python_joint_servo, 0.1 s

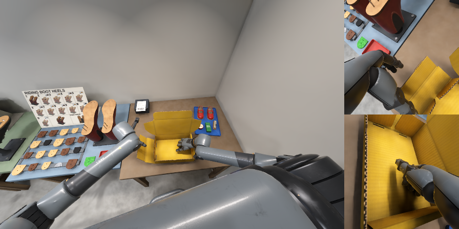R joints 0 51 -53 100 23 -32 14, 382 -215 6, -11 -10 -99, 77 62 -15, 0, tips 67 95 80, 27 81 105, 6 82 108, -16 79 106. L joints 21 36 -55 110 26 -92 122, 454 93 150, -17 -42 -89, -48 -76 44, 95, tips 17 10 123, 29 -101 125, 6 -102 124, -18 -102 121. Torso joints 836. Base. Head -17 52. Camera 118 -24 805, 59 -18 -78, -30 -95 0
right.servo_j([-0.008, 0.887, -0.930, 1.752, 0.410, -0.561, 0.250])
right.gripper.move(0.000)
right.move_thumb(0.067, 0.095, 0.080)
right.move_index(0.027, 0.081, 0.105)
right.move_middle(0.006, 0.082, 0.108)
right.move_ring(-0.016, 0.079, 0.106)
left.servo_j([0.367, 0.634, -0.960, 1.927, 0.462, -1.610, 2.126])
left.gripper.move(0.095)
left.move_thumb(0.017, 0.010, 0.123)
left.move_index(0.029, -0.101, 0.125)
left.move_middle(0.006, -0.102, 0.124)
left.move_ring(-0.018, -0.102, 0.121)
torso.move(0.836)
base.move(0.000, 0.000, 0.000)
head.move(-0.301, 0.902)

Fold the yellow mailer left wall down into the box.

right.servo_j([0.033, 0.872, -0.963, 1.711, 0.462, -0.592, 0.233])
right.move_index(0.027, 0.081, 0.104)
right.move_middle(0.006, 0.100, 0.115)
left.servo_j([0.268, 0.745, -0.931, 1.941, 0.381, -1.399, 2.128])
left.gripper.move(0.075)
left.move_thumb(0.017, 0.000, 0.124)
left.move_index(0.028, -0.090, 0.125)
left.move_middle(0.006, -0.089, 0.125)
left.move_ring(-0.017, -0.090, 0.121)
torso.move(0.834)
head.move(-0.298, 0.900)
